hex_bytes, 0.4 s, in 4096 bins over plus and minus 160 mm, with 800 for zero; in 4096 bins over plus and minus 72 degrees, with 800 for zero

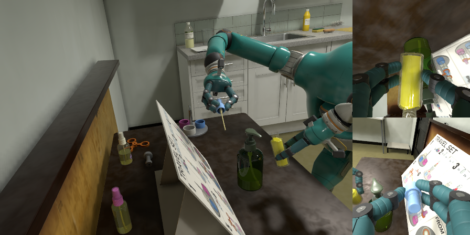R 103 280 706, -6 36 -93, -98 -20 -1, 14, tips 0 -15 144, 12 14 145, -12 17 147. L 261 413 628, -63 71 32, -60 -19 -78, 28, tips 0 23 144, 12 -22 146, -12 -22 146. Base. Camera 527, -4 39 92, 99 11 0

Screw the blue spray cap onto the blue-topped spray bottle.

5FFB204C68606566DBFFF80085B7B48007B27CC8007B37CD6795C28CC87F7657F5E55800800800800800800800800800800800800
